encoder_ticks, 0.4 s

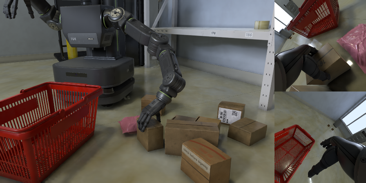R joints 134 13 -113 89 -82 69 -108, 543 9 516, 0 0 -100, 100 0 0, 81, tips 13 -10 103, 18 89 104, 3 90 105, -11 90 102, -24 88 86. L joints 36 60 -50 45 120 -60 -90, 481 507 81, 1 -1 -100, -66 75 -1, 66, tips 13 -1 105, 18 -80 105, 3 -79 105, -11 -79 102, -23 -83 88. Torso joints 44. Camera 1260 734 483, -90 -32 -30, -33 94 -2
3575,2201,760,3058,1115,2831,824,81,13,-10,103,18,89,104,3,90,105,-11,90,102,-24,88,86,2460,2731,1485,2564,3418,1365,1028,66,13,-1,105,18,-80,105,3,-79,105,-11,-79,102,-23,-83,88,44

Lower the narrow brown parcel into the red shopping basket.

3575,2202,760,3059,1115,2831,824,81,13,-10,103,18,89,104,3,90,105,-11,90,102,-24,88,86,2475,2812,1486,2716,3390,1378,1161,51,13,-27,103,18,-70,107,3,-74,105,-10,-76,102,-23,-82,89,44
